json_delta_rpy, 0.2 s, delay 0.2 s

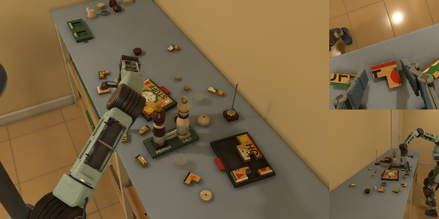R 360 506 46, -24 1 -97, 5 100 0, 67. Base. Camera 98 -494 1135, 30 63 -72, 90 -44 0

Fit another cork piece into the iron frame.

{"arm": {"position": {"x": 0.0, "y": -0.1, "z": -0.5}}}
